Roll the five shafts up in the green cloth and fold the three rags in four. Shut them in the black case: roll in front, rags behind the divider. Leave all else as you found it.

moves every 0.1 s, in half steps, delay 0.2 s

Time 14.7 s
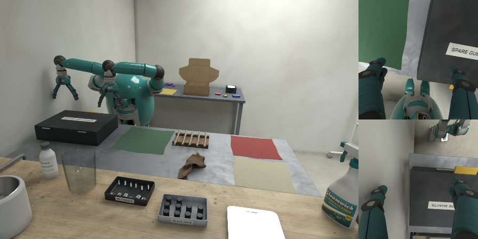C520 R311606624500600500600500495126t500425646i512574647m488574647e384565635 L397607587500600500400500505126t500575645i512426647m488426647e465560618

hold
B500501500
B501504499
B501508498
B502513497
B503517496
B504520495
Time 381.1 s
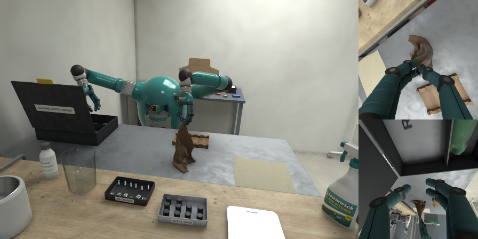C520 R376607571540587473536512593030t500476645i512523647m488523646e332574656 L507605523502592462428528564000t500507647i512497648m488496648e566568587

hold
hold
hold
hold
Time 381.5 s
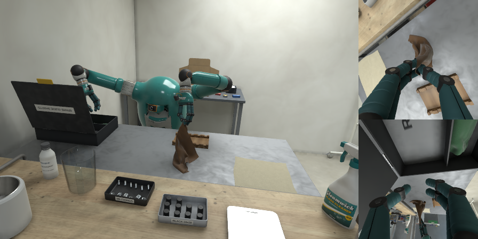C520 R376607571540587473535512593030t500476645i512523647m488523646e332574656 L508605523502592462428528564000t500507647i512497648m488496648e566568587

hold
hold
hold
R510500500498500494500 L491488502500508497500
R522502498497502490500 L479476506499514496500
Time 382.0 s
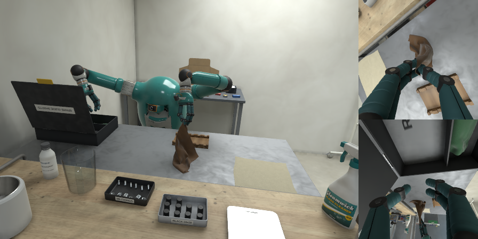C520 R376607571540587473536512593030t500476645i512523647m488523646e332574656 L508605523502592462428528564000t500507647i512497648m488496648e567568587

R526502497496504488500 L472468509499518496500
R529500498496504485500 L472464509499520496500
R533500497496504482500 L467460510499522496500
R535502496495504481500 L466458512499524496500
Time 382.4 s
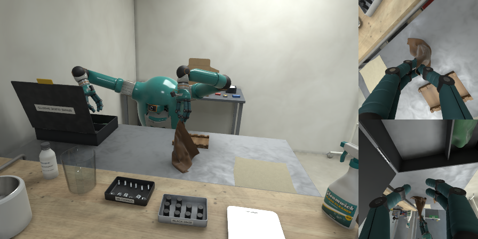C520 R382608570547583469538512592030t500476645i512523647m488523646e331574657 L503599524500592461438531572000t500507647i512497648m488496648e563566586

R535502496495504481500 L466460512498524494500
R536502497495504481500 L464458513498524494500
R536502497496506482500 L464458513499524493500e473478498
R536500497495506484500 L464458513498524494500e474476500
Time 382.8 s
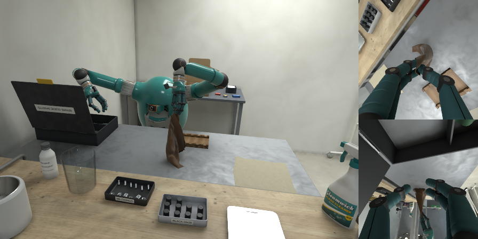C520 R390608569557574465543509590030t500476645i512523647m488523646e331575659 L495590527497592460453534581000t500507647i512497648m488496648e558562585

R533500497495504484500 L466462512498524494500e474480500
R532502498495504484500 L467464513498524494500
R529504498496504485500 L470470513498522494500
R529500498497502487500 L471468518498520494500
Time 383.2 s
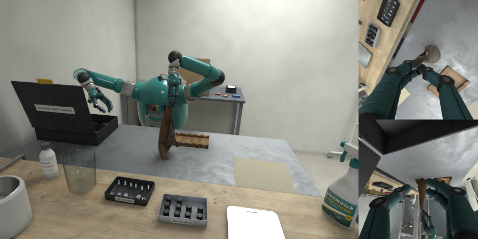C520 R396608568563567461547507588030t500476645i512523647m488523646e331576659 L488583529494591460467536587000t500507647i512497648m488496648e554558585

R529502498499502488500 L472470519498520494500
R527504499497504487500 L472472522497520492500
R526506497496504488500 L471474525495520491500
R526506497497502490500 L471472528495522491500
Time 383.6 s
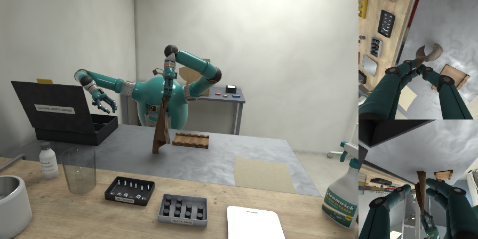C520 R403608568569559458550504587030t500476645i512523647m488523646e330577659 L481575534492591459485539591000t500507647i512497648m488496648e548554585

R527506499497502490500 L473474527495520491500
R524506499497502490500 L474474525495520491500
R522506498497502490500 L475476527495518491500
R520506500498502491500 L478480524495516491500
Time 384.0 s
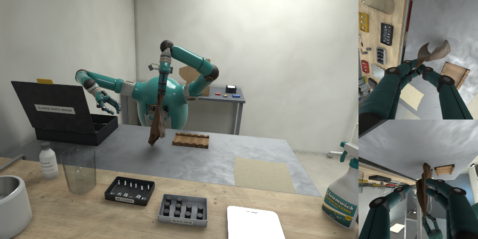C520 R409609567572552455551502586030t500476645i512523647m488523646e330577659 L475569539492590457502543590000t500507647i512497648m488496648e543551586

R520506500499502493500 L480482520497514492500
R516504500498502494500 L484486515498512494500
R507502499 L492492509
L498496504499502498500
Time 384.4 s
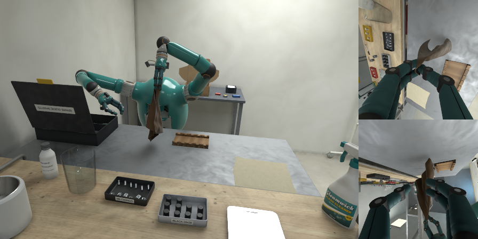C520 R413610567575548453553500585030t500476645i512523647m488523646e330578658 L471566544492589456514545588000t500507647i512497648m488496648e540548586

hold
L500500500
hold
hold
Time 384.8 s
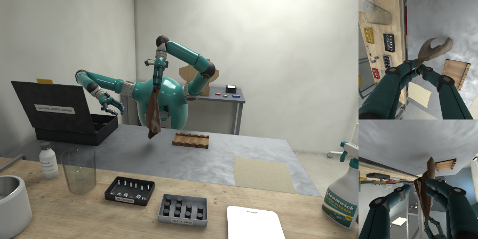C520 R413610567575547453553500585030t500476645i512523647m488523646e330578658 L471565544493589455515545588000t500507647i512497648m488496648e540548587

hold
hold
hold
hold
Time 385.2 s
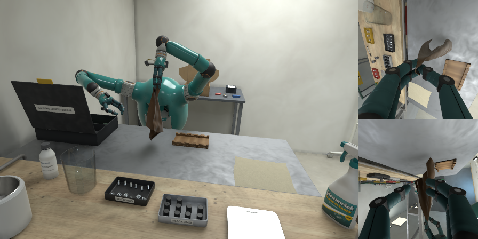C520 R413610567575547453553500585030t500476645i512523647m488523646e330578658 L471565544493589455515545588000t500507647i512497648m488496648e540548587

hold
hold
hold
hold
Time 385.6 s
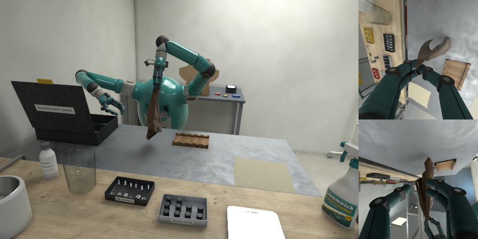C520 R413610567575547453553500585030t500476645i512523647m488523646e330578658 L471565544493589455515545588000t500507647i512497648m488496648e540548587

hold
hold
hold
hold
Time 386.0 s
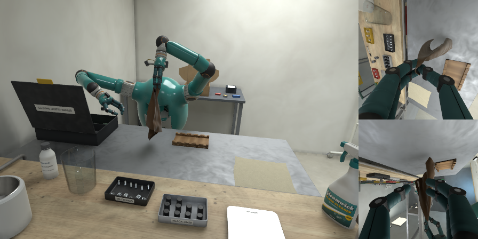C520 R413610567575547453553500585030t500476645i512523647m488523646e330578658 L471565544493589455515545588000t500507647i512497648m488496648e540548587

hold
hold
hold
hold
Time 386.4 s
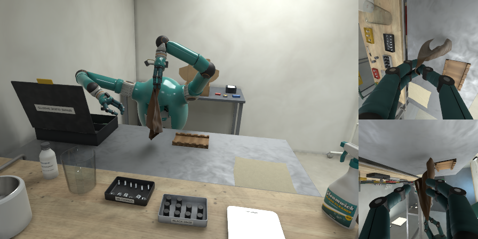C520 R413610567575547453553500585030t500476645i512523647m488523646e330578658 L471565544493589455515545588000t500507647i512497648m488496648e540548587

hold
hold
hold
hold
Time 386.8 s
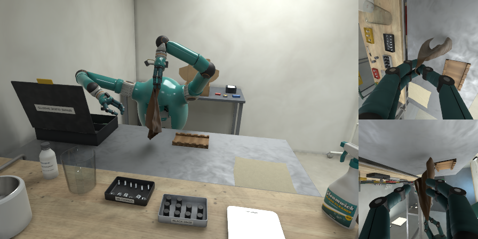C520 R413610567575547453553500585030t500476645i512523647m488523646e330578658 L471565544493589455515545588000t500507647i512497648m488496648e540548587

hold
hold
hold
hold
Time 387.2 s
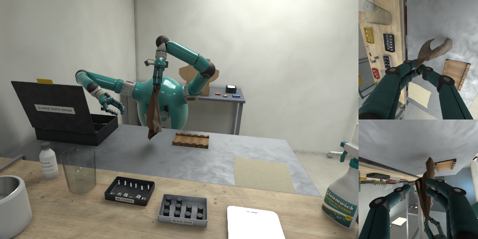C520 R413610567575547453553500585030t500476645i512523647m488523646e330578658 L471565544493589455515545588000t500507647i512497648m488496648e540548587

hold
hold
hold
hold
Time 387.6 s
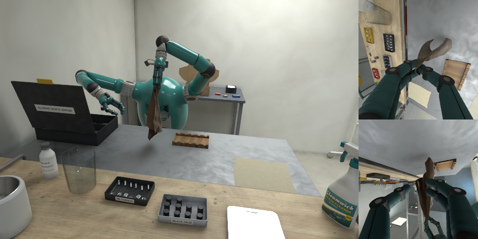C520 R413610567575547453553500585030t500476645i512523647m488523646e330578658 L471565544493589455515545588000t500507647i512497648m488496648e540548587

hold
hold
hold
hold
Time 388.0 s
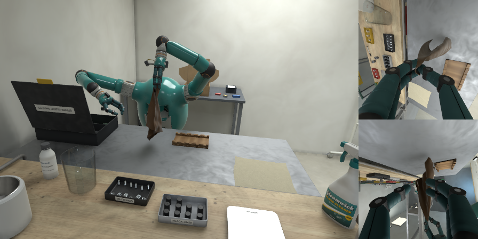C520 R413610567575547453553500585030t500476645i512523647m488523646e330578658 L471565544493589455515545588000t500507647i512497648m488496648e540548587

hold
hold
hold
hold
hold
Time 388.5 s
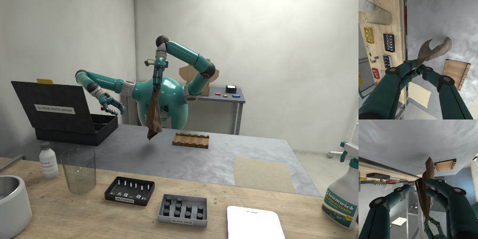C520 R413610567575547453553500585030t500476645i512523647m488523646e330578658 L471565544493589455515545588000t500507647i512497648m488496648e540548587

hold
hold
hold
hold
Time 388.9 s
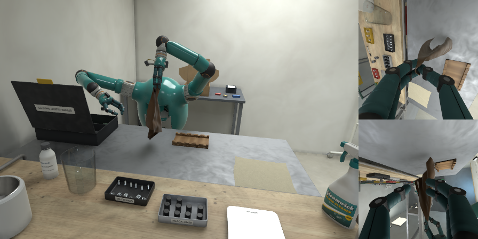C520 R413610567575547453553500585030t500476645i512523647m488523646e330578658 L471565544493589455515545588000t500507647i512497648m488496648e540548587

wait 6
R517500489499498496500t500497500i500503500m500503500e505492481
R533500477498498494500
R544500468495500494500
R547502466495500494500
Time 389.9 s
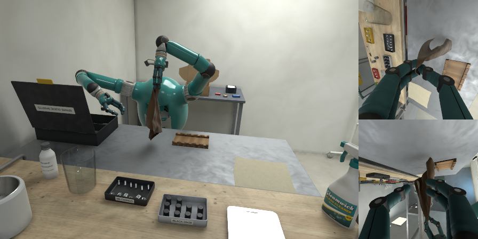C520 R414610566576546453552500585031t500475645i512524647m488524646e331577656 L471565544493589455515545588000t500507647i512497648m488496648e540548587

R551498465495498491500
R554498462495498491500
R556500461495498491500
R554500462495498491500
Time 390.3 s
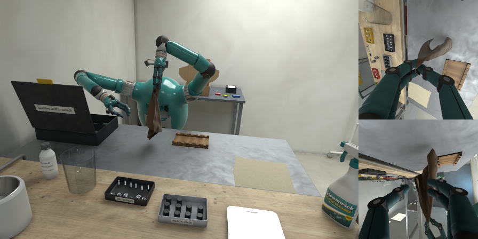C520 R426610558579540453551500586036t500473645i512526647m488526646e334577641 L471565544493589455515545588000t500507647i512497648m488496648e540548587

R550500463495500491500
R547500466494500492500
R542498472494500492500
R534498479
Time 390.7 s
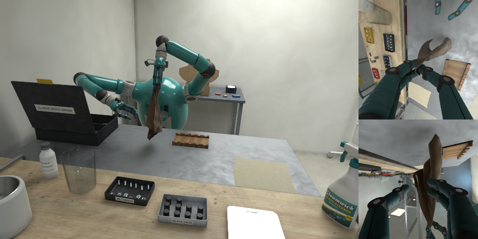C520 R438610550582533453550500586036t500473645i512526647m488526646e339579629 L471565544493589455515545588000t500507647i512497648m488496648e540548587

R517500486498500497500
hold
hold
hold
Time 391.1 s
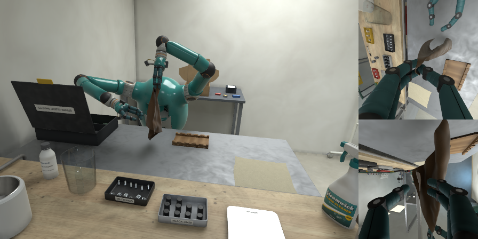C520 R443610546583529452550500587036t500473645i512526647m488526646e341581624 L471565544493589455515545588000t500507647i512497648m488496648e540548587

hold
hold
R509502495
R518506491
R526508487
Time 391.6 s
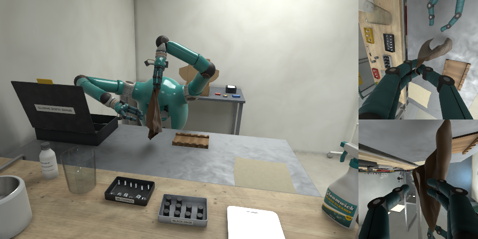C520 R444610545583529452550500587036t500473645i512526647m488526646e342580624 L471565544493589455515545588000t500507647i512497648m488496648e540548587

R526508485
R529510485
R529510485
R529510485
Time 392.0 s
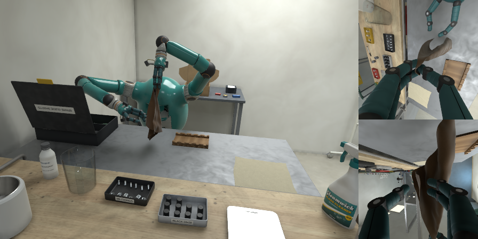C520 R450612542583529452550500587036t500473645i512526647m488526646e346580618 L471565544493589455515545588000t500507647i512497648m488496648e540548587

R526508485
R523506487
R518506491
hold
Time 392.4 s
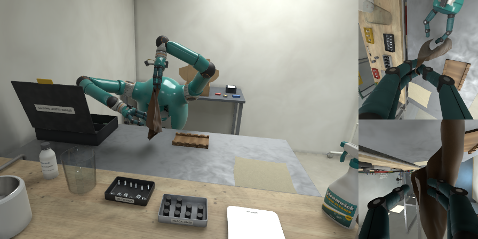C520 R455614539583529452550500587036t500473645i512526647m488526646e350580613 L471565544493589455515545588000t500507647i512497648m488496648e540548587

R503502498
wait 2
Rt500504500i500495500m500496500
Rt500505500m500495500
Rt500505500i500495500
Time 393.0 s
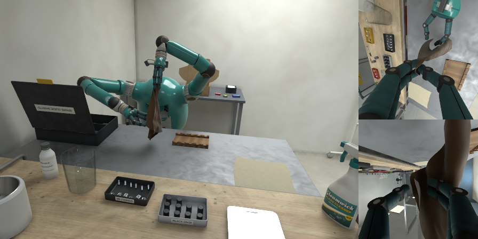C520 R457614538583529452550500587036t500473645i512526647m488526646e352580612 L471565544493589455515545588000t500507647i512497648m488496648e540548587

Rt500505500i500494500m500495500
Rt500505500i500494500m500495500
Rt500505500i500494500m500495500
Rt500505500i500494500m500495500
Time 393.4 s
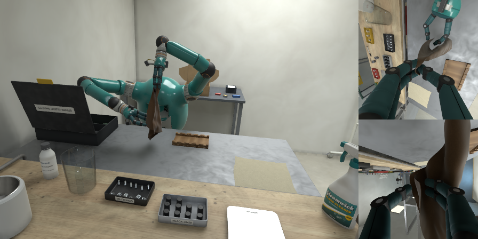C520 R457614539583529452550500587023t500480645i512519647m488520646e352580612 L471565544493589455515545588000t500507647i512497648m488496648e540548587

Rt500505500i500494500m500495500
Rt500505500i500494500m500495500
Rt500505500i500494500m500495500
Rt500505500i500494500m500495500
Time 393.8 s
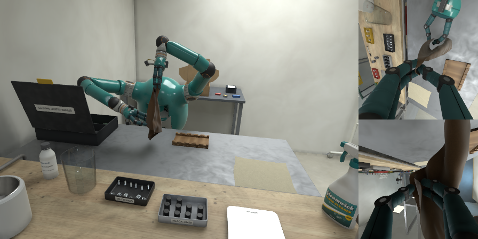C520 R457614539583529452550500587011t500486645i512512647m488514647e352580612 L471565544493589455515545588000t500507647i512497648m488496648e540548587

Rt500505500i500494500m500495500
Rt500505500m500495500
Rt500505500i500494499m500495500
Rt500505500m500495500
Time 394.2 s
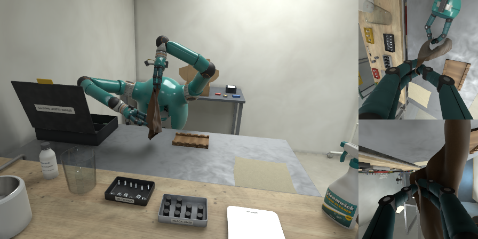C520 R457614539583529452550500587000t500492646i512506647m488509647e352580612 L471565544493589455515545588000t500507647i512497648m488496648e540548587

Rt500502500i500494499m500494500
Rt500501499m500493499
Rt500507497i500493497m500495497
Rt500512495i500491496m500493496
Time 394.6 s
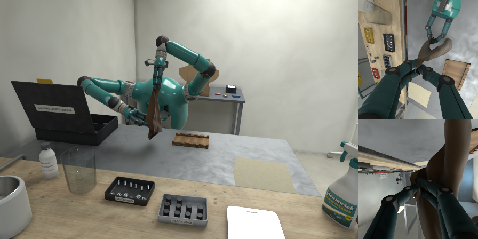C520 R457614539583529452550500587000t500492647i512505649m488506648e352580612 L471565544493589455515545588000t500507647i512497648m488496648e540548587

hold
hold
hold
hold
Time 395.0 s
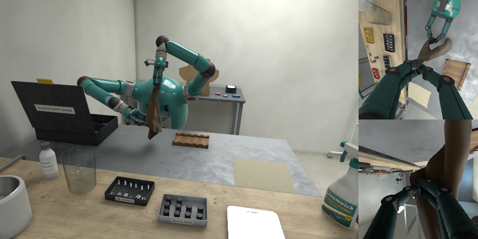C520 R457614539583529452550500587000t500492647i512504648m488506647e352580612 L471565544493589455515545588000t500507647i512497648m488496648e540548587

hold
hold
hold
hold
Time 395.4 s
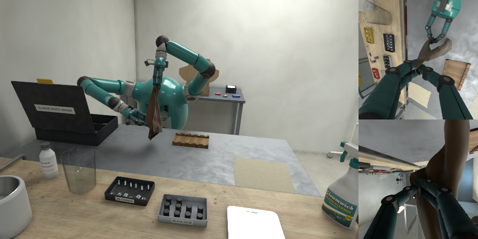C520 R457614539583529452550500587000t500492647i512504648m488506647e352580612 L471565544493589455515545588000t500507647i512497648m488496648e540548587

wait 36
R498498501
R487494503502498506500
R475488507504494512500
R465482510505494516500 L503500500
R460480511506494518500 L503500500503500500500
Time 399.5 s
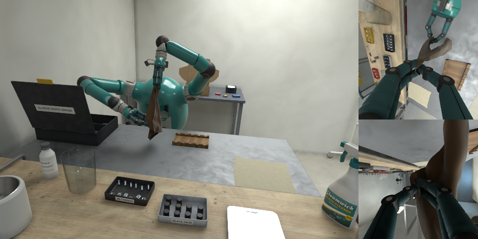C520 R455613539582532453549501587000t500492647i512505648m488506647e351577614 L471565544493589455515545588000t500507647i512497648m488496648e540548587

R460478511506492518500
R459478512506492521500 L502500499
R460476511504492522500
R463476511504492522500 L503498500502500499500
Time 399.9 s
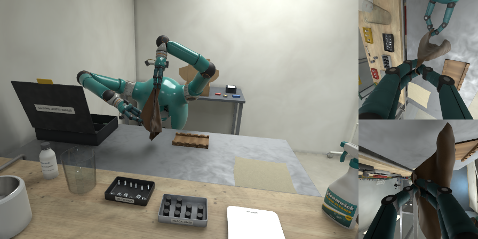C520 R448610541580543458545503589000t500493647i512505648m488506647e349572618 L471565544492590456515544588000t500507647i512497648m488496648e540548586

R465474510504494522500 L503500500503502500500
R463472511503494523500 L502504499503502500500
R466470512501494524500 L500508497503500500500
R469470512500494526500 L500510497504500502500
